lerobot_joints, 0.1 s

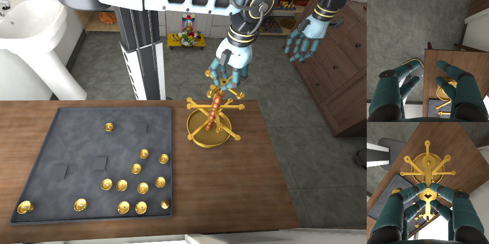R joints 94 8 -98 75 96 -84 54, 497 22 327, 0 0 -100, 98 21 0, 4, tips 19 -10 129, 19 11 129, -19 11 129, -19 -11 129. L joints 99 65 -109 89 -86 79 -5, 502 380 299, 0 0 -100, 88 -47 0, 32, tips 19 24 131, 19 -24 131, -19 -24 131, -19 24 131. Torso joints 852. Base. Camera 730 -297 686, -42 32 -85, 54 84 5
{"right_j1.pos": 94.2, "right_j2.pos": 7.9, "right_j3.pos": -97.8, "right_j4.pos": 74.6, "right_j5.pos": 95.9, "right_j6.pos": -83.8, "right_j7.pos": 53.9, "right_grip.pos": 4, "right_thumb_x.pos": 18.9, "right_thumb_y.pos": -9.5, "right_thumb_z.pos": 129.0, "right_index_x.pos": 18.6, "right_index_y.pos": 10.9, "right_index_z.pos": 129.1, "right_middle_x.pos": -18.6, "right_middle_y.pos": 11.1, "right_middle_z.pos": 129.4, "right_ring_x.pos": -18.6, "right_ring_y.pos": -11.0, "right_ring_z.pos": 129.1, "left_j1.pos": 99.1, "left_j2.pos": 64.6, "left_j3.pos": -108.6, "left_j4.pos": 88.9, "left_j5.pos": -85.8, "left_j6.pos": 79.4, "left_j7.pos": -4.5, "left_grip.pos": 29, "left_thumb_x.pos": 18.8, "left_thumb_y.pos": 24.2, "left_thumb_z.pos": 131.3, "left_index_x.pos": 18.6, "left_index_y.pos": -24.0, "left_index_z.pos": 130.7, "left_middle_x.pos": -18.6, "left_middle_y.pos": -24.5, "left_middle_z.pos": 130.8, "left_ring_x.pos": -18.6, "left_ring_y.pos": 24.2, "left_ring_z.pos": 131.0, "t1.pos": 851.9, "forward.pos": 0.0, "left.pos": 0.0, "turn_left.pos": 0.0}

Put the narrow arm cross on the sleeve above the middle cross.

{"right_j1.pos": 94.0, "right_j2.pos": 8.1, "right_j3.pos": -97.9, "right_j4.pos": 74.9, "right_j5.pos": 95.7, "right_j6.pos": -83.6, "right_j7.pos": 53.0, "right_grip.pos": 0, "right_thumb_x.pos": 17.3, "right_thumb_y.pos": 14.6, "right_thumb_z.pos": 114.0, "right_index_x.pos": 19.6, "right_index_y.pos": -26.0, "right_index_z.pos": 100.1, "right_middle_x.pos": -16.6, "right_middle_y.pos": -25.9, "right_middle_z.pos": 102.4, "right_ring_x.pos": -16.6, "right_ring_y.pos": 23.1, "right_ring_z.pos": 106.1, "left_j1.pos": 99.1, "left_j2.pos": 64.6, "left_j3.pos": -108.6, "left_j4.pos": 89.0, "left_j5.pos": -85.8, "left_j6.pos": 79.4, "left_j7.pos": -4.5, "left_grip.pos": 29, "left_thumb_x.pos": 18.8, "left_thumb_y.pos": 24.2, "left_thumb_z.pos": 131.2, "left_index_x.pos": 18.6, "left_index_y.pos": -24.9, "left_index_z.pos": 130.6, "left_middle_x.pos": -18.6, "left_middle_y.pos": -24.4, "left_middle_z.pos": 130.7, "left_ring_x.pos": -18.6, "left_ring_y.pos": 24.7, "left_ring_z.pos": 130.9, "t1.pos": 852.0, "forward.pos": 0.0, "left.pos": 0.0, "turn_left.pos": 0.0}
